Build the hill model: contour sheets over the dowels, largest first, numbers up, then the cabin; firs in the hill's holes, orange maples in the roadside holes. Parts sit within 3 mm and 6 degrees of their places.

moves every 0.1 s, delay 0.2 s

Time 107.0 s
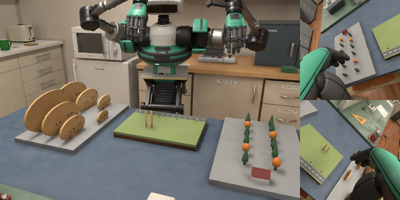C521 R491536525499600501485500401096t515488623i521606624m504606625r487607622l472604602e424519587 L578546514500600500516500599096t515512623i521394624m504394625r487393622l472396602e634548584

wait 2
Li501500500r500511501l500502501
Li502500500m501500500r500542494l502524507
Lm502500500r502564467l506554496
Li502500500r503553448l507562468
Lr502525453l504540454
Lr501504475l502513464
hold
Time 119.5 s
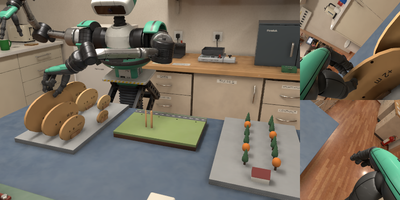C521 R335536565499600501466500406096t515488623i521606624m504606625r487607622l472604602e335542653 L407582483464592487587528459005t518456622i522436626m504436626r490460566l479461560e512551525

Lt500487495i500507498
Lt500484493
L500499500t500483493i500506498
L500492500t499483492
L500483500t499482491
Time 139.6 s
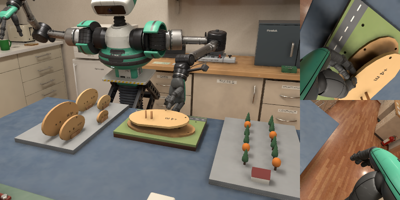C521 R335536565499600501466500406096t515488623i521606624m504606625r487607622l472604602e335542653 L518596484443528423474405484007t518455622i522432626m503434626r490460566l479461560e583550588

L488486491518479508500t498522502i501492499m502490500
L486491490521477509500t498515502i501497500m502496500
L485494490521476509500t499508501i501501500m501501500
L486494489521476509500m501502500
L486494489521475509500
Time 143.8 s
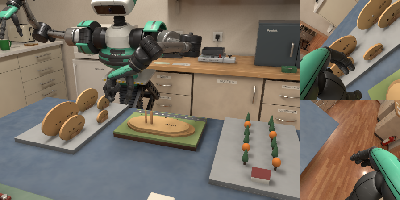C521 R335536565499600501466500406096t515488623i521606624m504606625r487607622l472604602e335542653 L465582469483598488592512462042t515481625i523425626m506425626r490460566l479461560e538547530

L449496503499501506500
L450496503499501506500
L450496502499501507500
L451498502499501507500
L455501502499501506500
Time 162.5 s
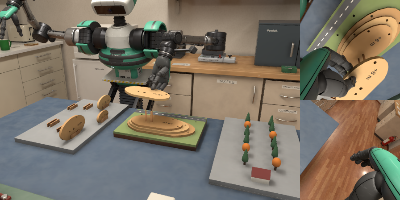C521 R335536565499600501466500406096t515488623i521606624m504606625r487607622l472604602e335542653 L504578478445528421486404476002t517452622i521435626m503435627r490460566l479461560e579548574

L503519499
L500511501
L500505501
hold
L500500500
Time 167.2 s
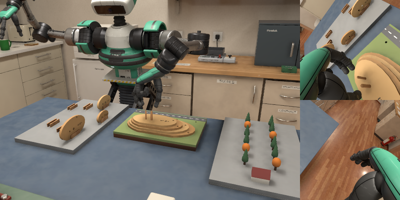C521 R335536565499600501466500406096t515488623i521606624m504606625r487607622l472604602e335542653 L497589467497599488593499462042t515482624i524424626m506424626r490460566l479461560e550546537

L501521500
L500517500
L500511500
L500504500
hold
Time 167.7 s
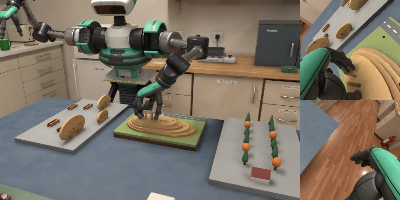C521 R335536565499600501466500406096t515488623i521606624m504606625r487607622l472604602e335542653 L496599467496599489593500464042t515482624i524425625m506424626r490460566l479461560e550550537

hold
L501493500
L500483500
L497469500
L492463499500501501500e494485497
L476473497500501504500
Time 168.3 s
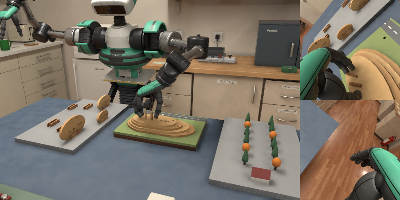C521 R335536565499600501466500406096t515488623i521606624m504606625r487607622l472604602e335542653 L496594467496599489593500464042t515482624i524425626m506424626r490460566l479461560e550548537

L460487494499501506500
L452496493499501507500
L450498493499501507500
L451498493499501507500
L451498494499501508500
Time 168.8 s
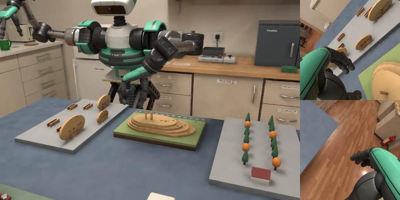C521 R335536565499600501466500406096t515488623i521606624m504606625r487607622l472604602e335542653 L478584465487598488592508462042t515482624i524425626m506424626r490460566l479461560e540546531

L451498494499501508500
L451498493499501507500
L451498493499501507500
L452499493499501508500
L458508494499501507500
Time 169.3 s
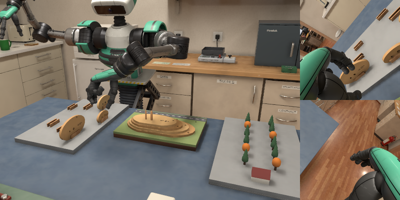C521 R335536565499600501466500406096t515488623i521606624m504606625r487607622l472604602e335542653 L450583461473596488590520460042t515482624i524425626m506424626r490460566l479461560e521548526

L466518495499500505500
L481524497499500503500
L495525499
L501521500
L501515500
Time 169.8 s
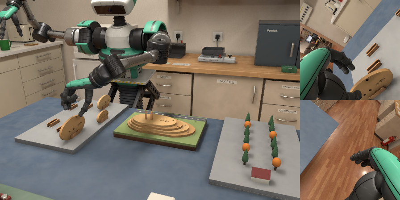C521 R334536565499600501466500406096t515488623i521606624m504606625r487607622l472604602e335542653 L433591459464593488587528459042t515482624i524425626m506424626r490460566l479461560e506553525

L500508500
L500504501
hold
hold
hold
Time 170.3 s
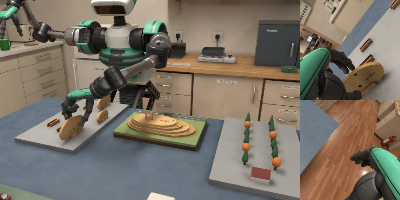C521 R334536565499600501466500406096t515488623i521606624m504606625r487607622l472604602e335542653 L433597459464592488587528459042t515482624i524425626m506424626r490460566l479461560e506555525

hold
Lt501493500i498504500m498505500
Lt500494501i499503501m498503501
Lt500491500m498503501
Lt500491499i500503500m498504500
Lt501490499i500503501
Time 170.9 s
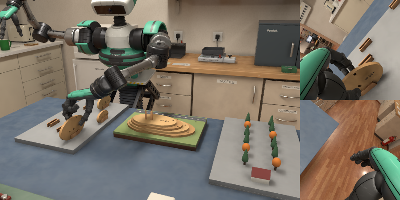C521 R335536565499600501466500406096t515488623i521606624m504606625r487607622l472604602e335542653 L433597459464592488587528459033t515476625i522427626m504427627r490460566l479461560e506555525

Lt501491499i500503500m499505499
Lt501492499i500503500m500504499
Lt501492499i500505500m501504500
Lt501492499i500504500m501504500
Lt501492499i500504500m500504500
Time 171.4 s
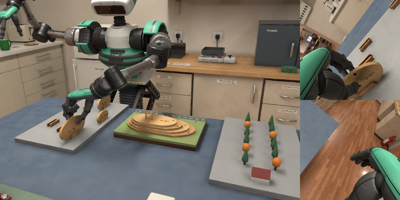C521 R335536565499600501466500406096t515488623i521606624m504606625r487607622l472604602e335542653 L433597459464592488587528459014t517463623i522432627m503434626r490460566l479461560e506555525

Lt502492498i499506499m500505499
Lt501493498m500505499
L500498500t501489496i499506498m500505498
L500492500t501488495i499506498m500505498
L500484500499500500500t500488495
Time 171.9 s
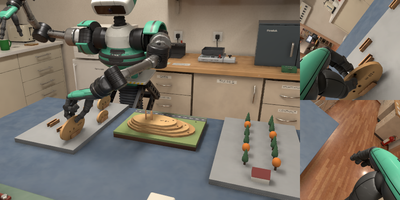C521 R335536565499600501466500406096t515488623i521606624m504606625r487607622l472604602e335542653 L433597459464592488587528459004t518456623i522437626m504437626r490460566l479461560e506555525

L502478501498501499500t500487495
L506475502496503498500t499487494
L515481505491507496500t499487494
L524488507485512493500
L530493508481514491500
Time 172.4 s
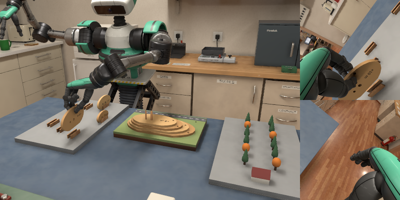C521 R334536565499600501466500406096t515488623i521606624m504606625r487607622l472604602e335542653 L436586459466592482585522452002t517454622i521436626m503437626r490460566l479461560e512550525

L531494509480515491500
L531496510480515491500
L530495510481516491500e534489510
L531496509481516491500
L531496508481515491500
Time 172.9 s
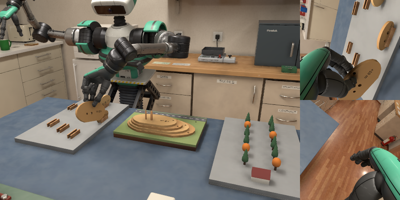C521 R335536565499600501466500406096t515488623i521606624m504606625r487607622l472604602e335542653 L453583463473586456569485429002t517454622i521436626m503437626r490460566l479461560e532545528

L531496509481515490500
L531496509480515490500
L532497509480515491500
L532497508481515491500
L532496508481515491500
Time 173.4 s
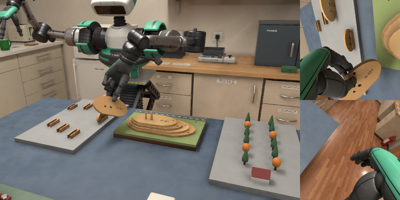C521 R335536565499600501466500406096t515488623i521606624m504606625r487607622l472604602e335542653 L470581467470569434541447426002t517454622i521436626m503437626r490460566l479461560e550543537

L531496508481515491500
L532497508480515491500
L532497507480515490500
L532497507481515490500
L532497507481515491500
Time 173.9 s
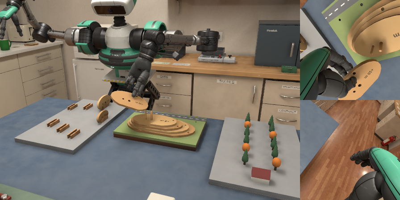C521 R335536565499600501466500406096t515488623i521606624m504606625r487607622l472604602e335542653 L487579471459547421510417445002t517454622i521436626m503437626r490460566l479461560e566545551

L533499507480515491500
L531502507481514491500
L524513505486511493500
L516524503491507496500
L507524501495503498500
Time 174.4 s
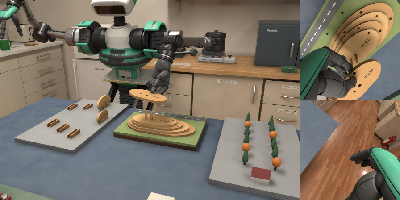C521 R335536565499600501466500406096t515488623i521606624m504606625r487607622l472604602e335542653 L503580474444527422485404477002t517454622i521436626m503437626r490460566l479461560e578548570

L502518501
L500510501
hold
L500501500
hold
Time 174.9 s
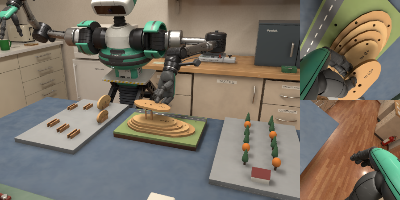C521 R335536565499600501466500406096t515488623i521606624m504606625r487607622l472604602e335542653 L505588474443525422483403482002t517454622i521436626m503437626r490460566l479461560e579549573

hold
hold
L500500499501500497500
L500500498502501493500
L499500498503500492500
L499501498503500492500
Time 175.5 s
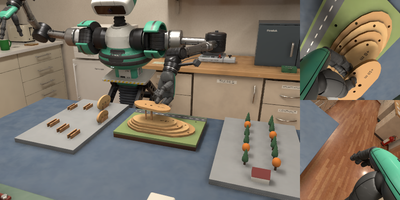C521 R335536565499600501466500406096t515488623i521606624m504606625r487607622l472604602e335542653 L505588474443527422479404481002t517454622i521436626m503437626r490460566l479461560e578549571

L500502498502500495500
L500503499
L500504501
L500504501
L500504500
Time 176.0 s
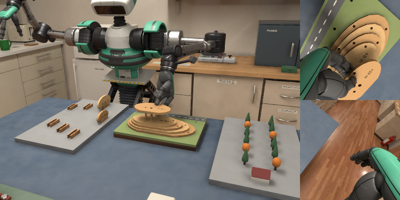C521 R335536565499600501466500406096t515488623i521606624m504606625r487607622l472604602e335542653 L505590473446535424471407478002t517454622i521436626m503437626r490460566l479461560e577549567

L500504500
L500504500
L500504500
L500503500
hold
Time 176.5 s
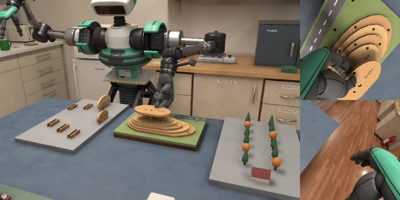C521 R335536565499600501466500406096t515488623i521606624m504606625r487607622l472604602e335542653 L505592473446535424471407478002t517454622i521435626m503437626r490460566l479461560e577549567

hold
hold
Lt499498499i500504499m500503499
L501499501t500499500i500501500m500501500
L504498506t500501500i500499500m500499500
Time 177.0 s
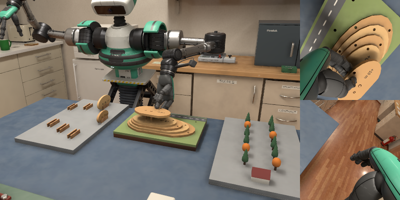C521 R335536565499600501466500406096t515488623i521606624m504606625r487607622l472604602e335542653 L505593473446535424471407478003t517454622i521435626m503437626r490460566l479461560e577549567

L508496512t500501500i500498500m500498500
L509487514i500497500m500497500
L507478511501498501500t500502500i499497500m500497500
L501478504508490504500t499514501i500493499m501492500
L495483497515482507500t498522502i501490499m502487500
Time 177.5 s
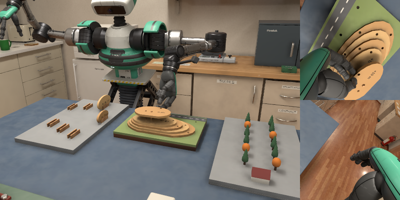C521 R335536565499600501466500406096t515488623i521606624m504606625r487607622l472604602e335542653 L508587479447535423472407477008t517456622i521432627m503434626r490460566l479461560e579549573

L491490493519478508500t498521501i502492499m502490499
L490494493519476509500t499514501i502497500m502495500
L491496494519475509500m502501500e485493471
L492498494519476509500t500503500m501502500
L493498493519476509500t500502500i501501500
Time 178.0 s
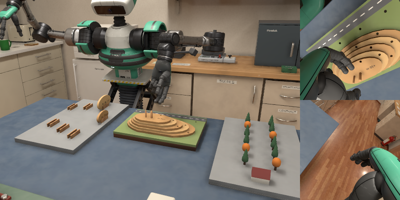C521 R335536565499600501466500406096t515488623i521606624m504606625r487607622l472604602e335542653 L505583476472555422502419442041t515480624i523424626m506423626r490460566l479461560e572547559

L493500493519476509500
L492500492519476509500
L492500491519476509500
L493499492519477509500
L493499492518477509500
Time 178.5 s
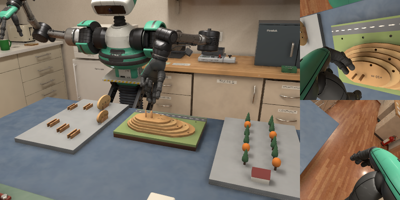C521 R335536565499600501466500406096t515488623i521606624m504606625r487607622l472604602e335542653 L502583473494579439545448428042t515481624i524425626m506425625r490460566l479461560e562544547

L493500492518476509500
L494501492519476509500e485497487
L494502491519477509500
L494503491518477508500
L495508492516479507500
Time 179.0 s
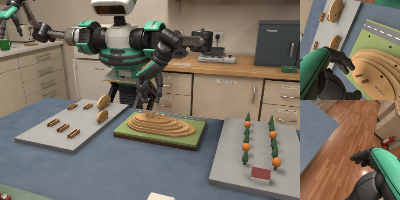C521 R335536565499600501466500406096t515488623i521606624m504606625r487607622l472604602e335542653 L498584469499596471581483444042t515482624i524425626m506425625r490460566l479461560e554544539

L497513494512483506500
L499518497507491504500
L499522499
L500521500
L500516501
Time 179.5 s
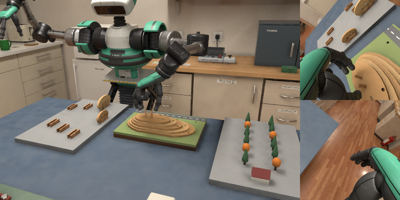C521 R335536565499600501466500406096t515488623i521606624m504606625r487607622l472604602e335542653 L497592467496599490593500464042t515482624i524425626m506425625r490460566l479461560e550547537

L500509500
L500504500
hold
L501502500
hold
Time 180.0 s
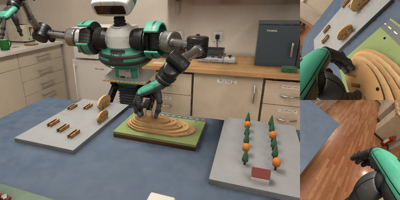C521 R335536565499600501466500406096t515488623i521606624m504606625r487607622l472604602e335542653 L496597467495599489593501463042t515482624i524425625m506425625r490460566l479461560e550549537

hold
L501492500
L500480500
L497466503
L493460509500500501500
L482473522501500503500
L471491534503500505500
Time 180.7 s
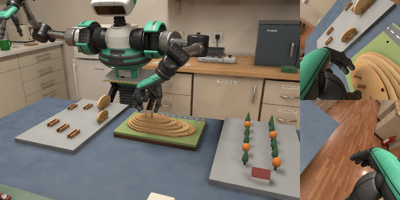C521 R335536565499600501466500406096t515488623i521606624m504606625r487607622l472604602e335542653 L496587468495599489593500463042t515482624i524425626m506425625r490460566l479461560e551545537

L467503540503500505500
L466506541503501506500
L465507541503501506500e511502509
L465507541504500506500e509501508
L466507541504500506500
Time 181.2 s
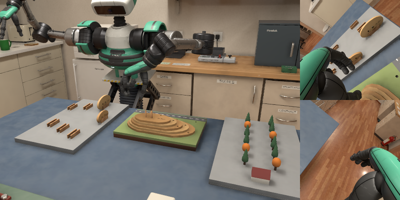C521 R335536565499600501466500406096t515488623i521606624m504606625r487607622l472604602e335542653 L479584487487599493592510463042t515482624i524425626m506425625r490460566l479461560e559547543

L466507541503501506500
L466508541503501506500
L466508541503500506500
L466509540503500506500
L469511537503501506500
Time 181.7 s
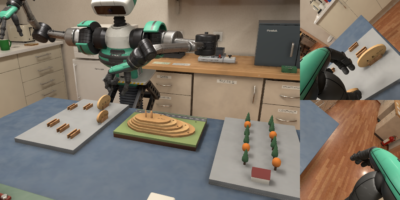C521 R335536565499600501466500406096t515488623i521606624m504606625r487607622l472604602e335542653 L460587510477597499591521463042t515482624i524425626m506425625r490460566l479461560e561549545

L479518525502501504500
L491524512501500502500
L498523504
L500518501
L500510500500500501500
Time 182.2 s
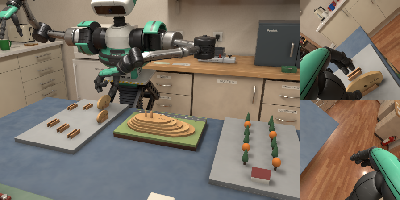C521 R335536565499600501466500406096t515488623i521606624m504606625r487607622l472604602e335542653 L449596523471596502589528463042t515482624i524425626m506425625r490460566l479461560e560552544

L500504500
hold
hold
hold
Lt500493501i498503501m498503501
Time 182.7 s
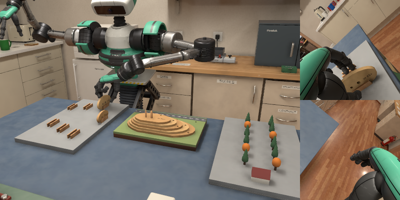C521 R335536565499600501466500406096t515488623i521606624m504606625r487607622l472604602e335542653 L449600523470595502589528464042t515482624i524425626m506425625r490460566l479461560e560553544

Lt500491500i499503501
Lt500491500m498503501
Lt501490499i500503500m499504500
Lt501490499i500503500m499504500
Lt501491499i500503500m500504500
Lt501491499i500503500m500504500
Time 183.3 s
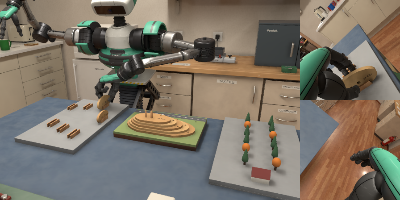C521 R335536565499600501466500406096t515488623i521606624m504606625r487607622l472604602e335542653 L449600523470595502589528464024t516468624i523429627m504430626r490460566l479461560e560553544

Lt502491499i499504500m500505500
Lt502491498i499504500m500505499
Lt502491498i499504500m500505499
Li500505499m500505498
Lt501491497i500505499m500506498
